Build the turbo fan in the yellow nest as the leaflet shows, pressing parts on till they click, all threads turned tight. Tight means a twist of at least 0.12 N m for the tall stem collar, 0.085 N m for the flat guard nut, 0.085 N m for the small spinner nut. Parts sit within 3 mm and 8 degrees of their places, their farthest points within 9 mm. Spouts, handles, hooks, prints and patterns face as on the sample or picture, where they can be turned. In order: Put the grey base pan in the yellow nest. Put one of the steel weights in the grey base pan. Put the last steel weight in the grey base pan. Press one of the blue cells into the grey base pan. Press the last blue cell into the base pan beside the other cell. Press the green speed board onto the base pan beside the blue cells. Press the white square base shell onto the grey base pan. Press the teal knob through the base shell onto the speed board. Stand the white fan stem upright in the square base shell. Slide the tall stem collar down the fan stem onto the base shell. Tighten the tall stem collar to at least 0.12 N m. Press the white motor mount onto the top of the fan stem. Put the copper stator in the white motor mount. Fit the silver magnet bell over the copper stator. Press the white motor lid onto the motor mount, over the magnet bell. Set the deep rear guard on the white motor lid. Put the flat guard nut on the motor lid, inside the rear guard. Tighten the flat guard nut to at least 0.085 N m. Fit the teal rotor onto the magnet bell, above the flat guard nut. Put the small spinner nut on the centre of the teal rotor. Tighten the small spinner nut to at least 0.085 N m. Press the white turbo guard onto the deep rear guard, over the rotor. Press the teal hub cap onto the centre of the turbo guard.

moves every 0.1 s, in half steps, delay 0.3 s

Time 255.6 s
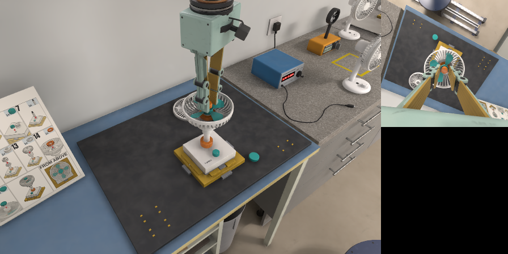C544 R510611392500600500442500419030e610477354

R500500500500416500500
R500500500500416500500
R500500500500416500500
R500500500500416500500
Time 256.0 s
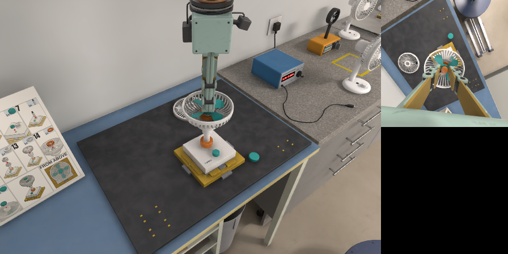C544 R510611392500600500507500400030e610477355

R500500500502414501500
R500500500502416501500
R500498500500416500500
R500500500500416500500
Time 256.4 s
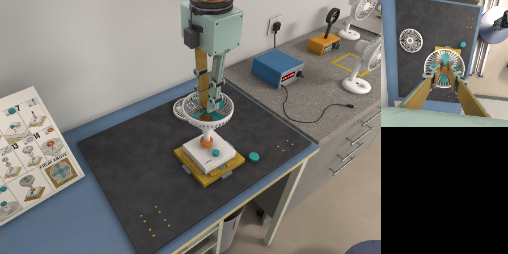C544 R510611392500600500563500423030e610477355

R500500500500416500500
R500500500500414500500
R500500500500414500500
R500500500500416500500
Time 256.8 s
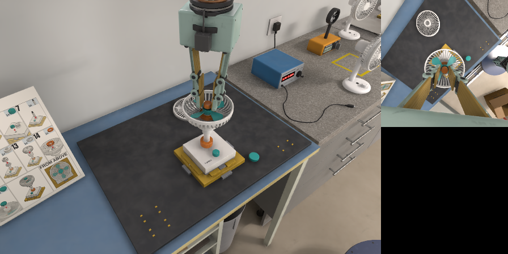C544 R510611392500600500596500473030e611477354

R500498500500416500500
R500500500500416500500
R500500500500416500500
R500500500500434500500
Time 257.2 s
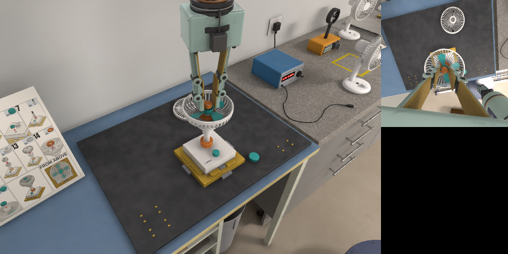C544 R510611392500600500594500534030e611477354

R500500500500466500500
R500500500500490500500
hold
hold
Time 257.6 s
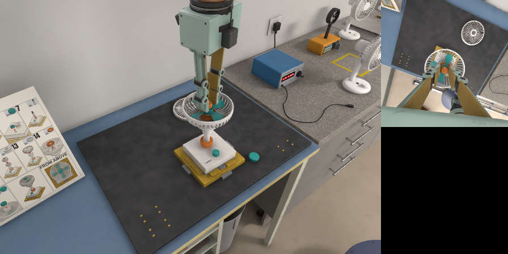C544 R510611392500600500561500580030e611477354

R500500500500502500485
hold
hold
hold
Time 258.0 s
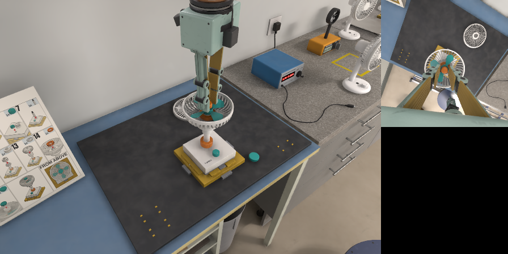C544 R510611392500600500557500582030e611477354

hold
hold
R500500500500500500504
hold
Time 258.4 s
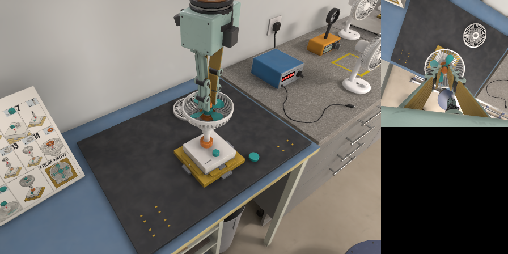C544 R510611392500600500557500582022e611477354

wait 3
R500500500500534500500
R500500500500568500500
R500500500500584500500
R500500500500584500500
R500500500500584500500
R500500500500584500500
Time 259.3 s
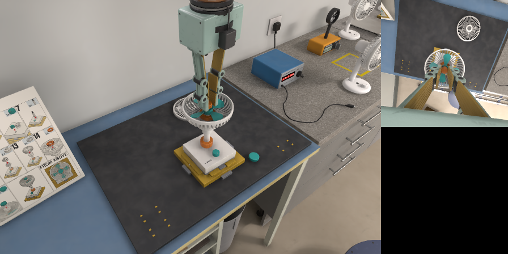C544 R510611392500600500580500560021e611477355

R500500500500584500500
R500500500500584500500
R498500499500584500500
R498500499500584500500
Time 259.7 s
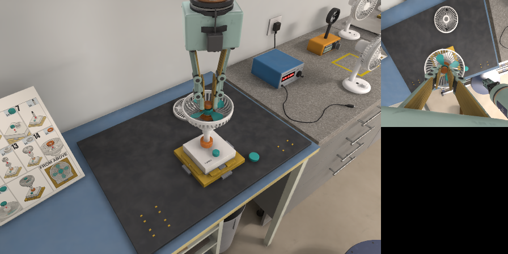C544 R510611393500600500600500504021e611477354

R500500500500584500500
R500500500500584500500
R500500500500584500500
R500500500500584500500
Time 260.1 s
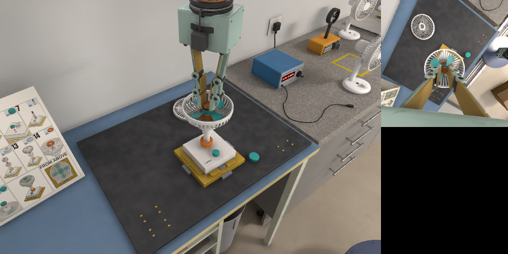C544 R510611392500600500584500446021e610477354

R500500500500584500500
R500500500500584500500
R500500500500584500500
R500500500500584500500
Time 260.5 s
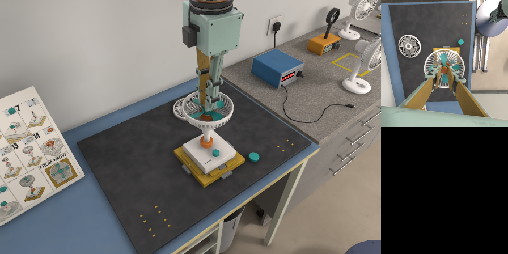C544 R510611392500600500538500407021e610477354

R500500500500584500500
R500500500500584500500
R500500500500584500500
R500500500500584500500
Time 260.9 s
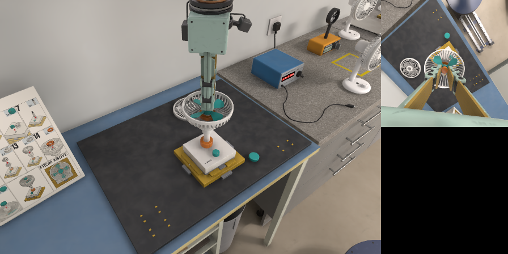C544 R510611392500600500485500401021e610477354

R500500500500584500500
R500500500500584500500
R500502500500584500500
R500502500500584500500
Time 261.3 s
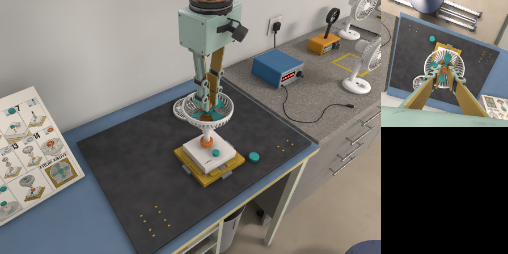C544 R510611392500600500426500433021e610477354

R500502500502584501500
R500502500502584501500
R500502500500584500500
R500502500500584500500
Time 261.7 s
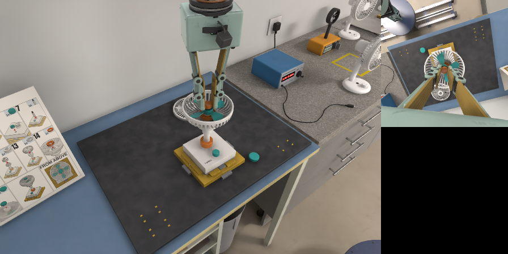C544 R510611392500600500401500488021e610477354

R500502500500584500500
R500502500500584500500
R500502500500584500500
R500502500500584500500
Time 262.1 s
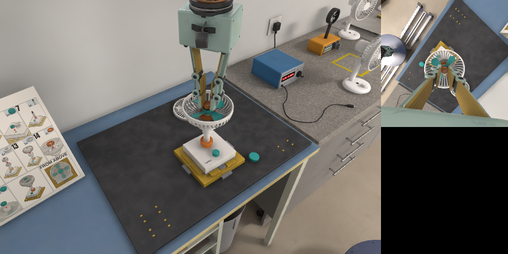C544 R510611392500600500412500547021e610477354

R500502500500584500500
R500502500500584500500
R500502500500584500500
R500502500500574500500
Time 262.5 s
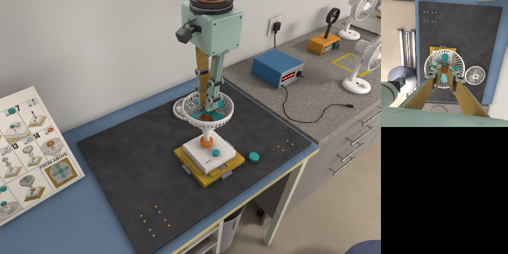C544 R510611392500600500455500589021e610477354

R500502500500544500500
hold
hold
R500502500500500500510
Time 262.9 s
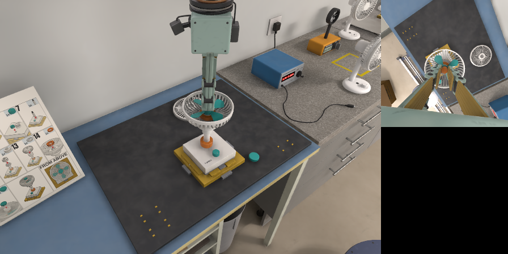C544 R510611392500600500504500600021e610477354

R500502500500500500508
hold
hold
hold
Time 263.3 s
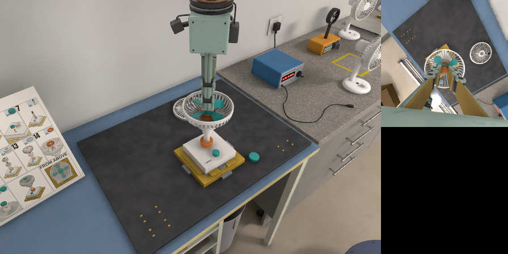C544 R510611392500600500511500599021e610477354

hold
R500498500500464500500
R500498500500430500500
R500500500500414500500
R498502499500416500500
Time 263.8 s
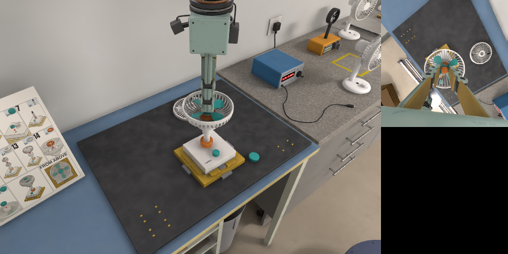C544 R510611392500600500511500599030e610477354

R500500500500416500500
R500500500500414500500
R500500500500414500500
R500500500500416500500
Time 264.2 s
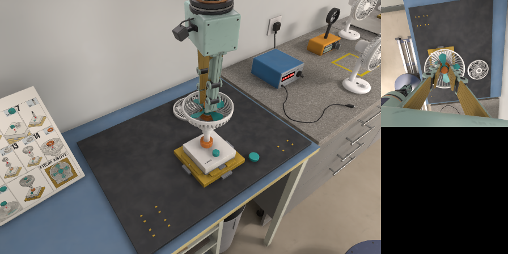C544 R510611392500600500458500591030e610477354

R500500500500416500500
R500500500500414500500
R500500500500416500500
R500500500500416500500
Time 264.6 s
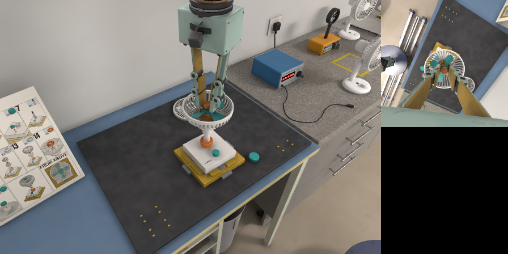C544 R510611392500600500417500556030e610477354

R500500500500416500500
R500500500500414500500
R500500500500414500500
R500500500500414500500
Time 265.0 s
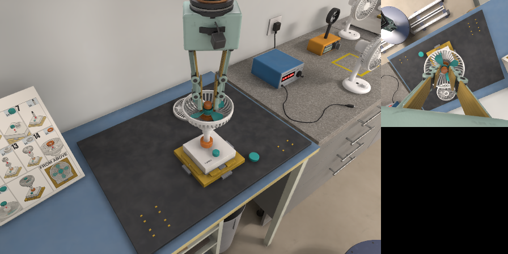C544 R510611392500600500400500498030e611477354

R500502500500416500500
R500500500500416500500
R500498500500416500500
R500500500500416500500
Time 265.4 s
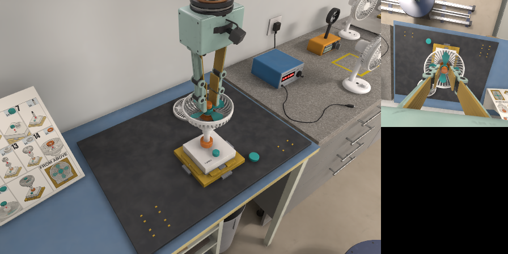C544 R510611392500600500425500434030e611477355

R500500500500416500500
R500500500502414501500
R500500500502414501500
R500500500500416500500
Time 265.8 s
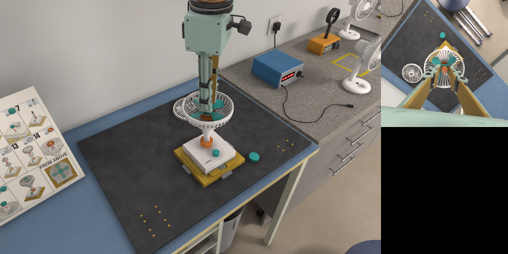C544 R510611392500600500476500403030e610477355

R500500500501416498500
R500500500501414498500
R501500498500414500500
R499502502500416500500
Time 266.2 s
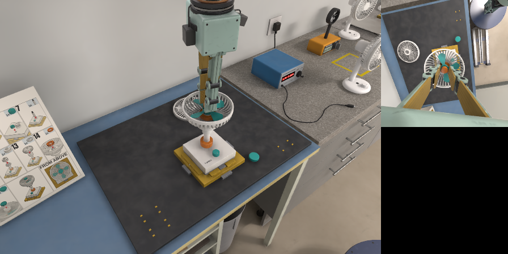C544 R510611392500600500537500407030e611477354

R500500500500416500500
R500500500500414500500
R500500500500416500500
R500500500500416500500
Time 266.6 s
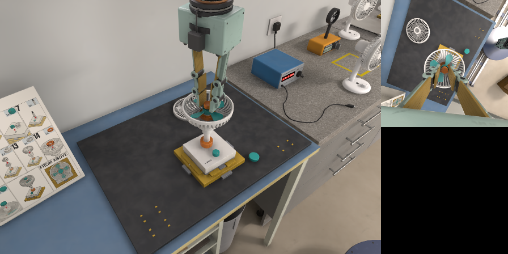C544 R510611392500600500584500445030e610477354

R500500500500416500500
R500500500500416500500
R500500500500414500500
R500500500500414500500
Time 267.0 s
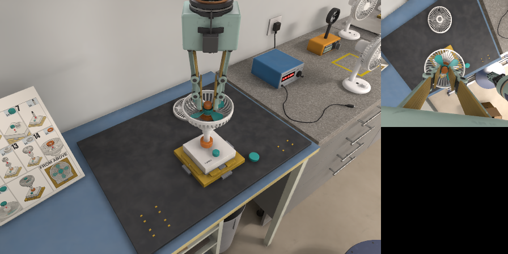C544 R510611392500600500600500504030e610477354

R500500500500414500500
R500500500500434500500
R500500500500468500500
R500500500500492500500
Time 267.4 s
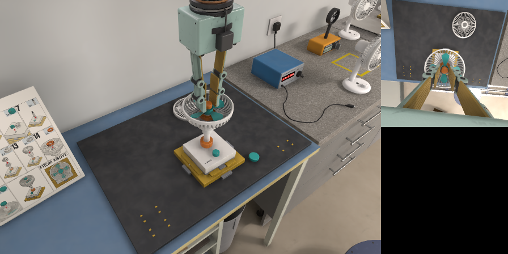C544 R510611392500600500579500561030e610477354

hold
hold
R500500500500500500484
hold
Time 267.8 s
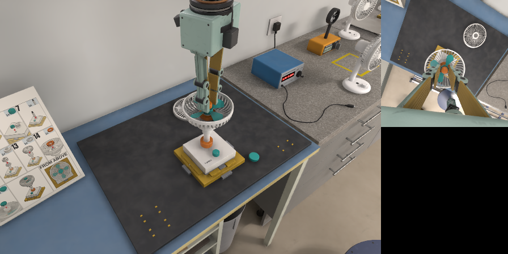C544 R510611392500600500557500582030e610477354

hold
hold
hold
hold
hold
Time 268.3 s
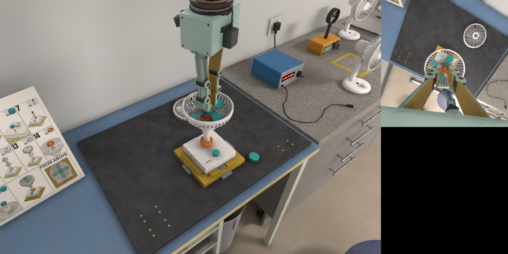C544 R510611392500600500557500582021e610477354

hold
R500500500500534500500
R500500500500568500500
R500500500500584500500
R500500500500584500500
R500500500500584500500
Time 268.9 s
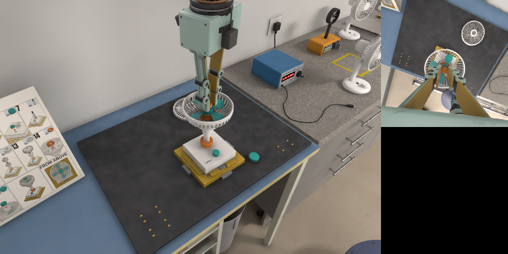C544 R510611392500600500564500577021e610477354

R500500500500584500500
R500500500500584500500
R500500500500584500500
R500500500500584500500
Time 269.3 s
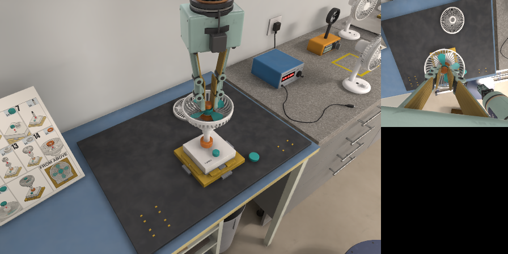C544 R510611392500600500598500519021e610477354

R500500500500584500500
R500500500500584500500
R500500500500584500500
R500500500500584500500
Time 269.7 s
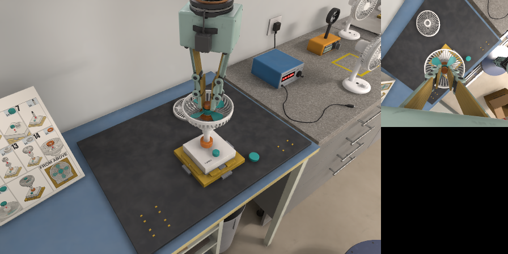C544 R510611392500600500591500459021e610477354

R500500500500584500500
R500500500500584500500
R500500500500584500500
R500500500499586502500
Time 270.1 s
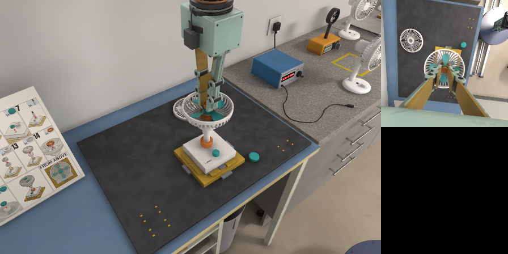C544 R510611392500600500552500414021e610477354

R500500500499586502500
R500500500500584500500
R498500499500582500500
R498500499500584500500
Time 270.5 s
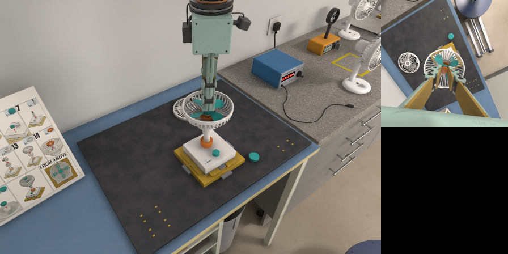C544 R510611392500600500500500400021e610477354

R500500500500584500500
R500500500499584502500
R500500500499584502500
R500498500500584500500
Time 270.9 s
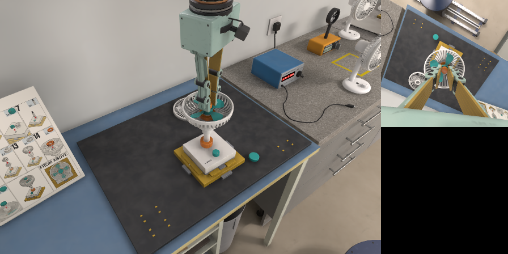C544 R510611392500600500437501422021e610477354

R500498500500586500500
R500498500502584501500
R500498500502584501500
R500498500500584500500
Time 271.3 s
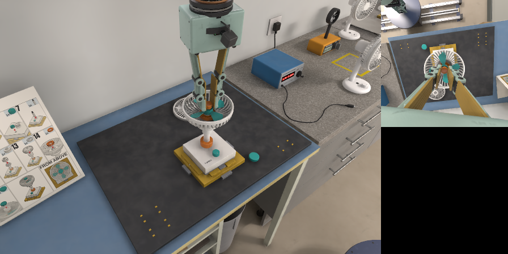C544 R510611392500600500404500473021e610477355

R500498500500584500500
R500498500500584500500
R500498500502584501500
R500498500502584501500
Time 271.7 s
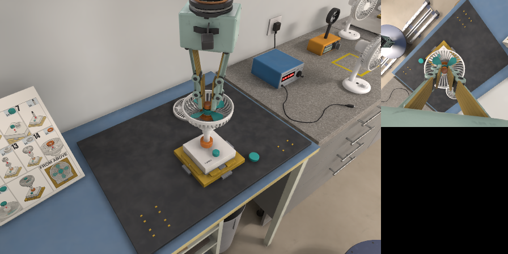C544 R510611392500600500406500533021e610477354

R500498500502584501500
R500498500500584500500
R500498500500584500500
R500498500500584500500
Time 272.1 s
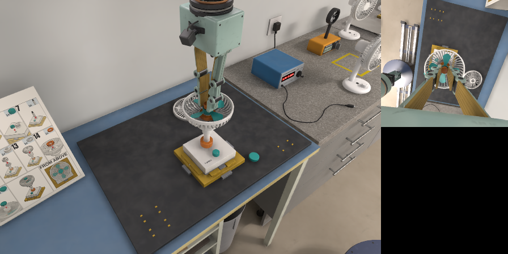C544 R510611392500600500442500581021e610477354

R500498500500574500500
R500498500500544500500
hold
hold
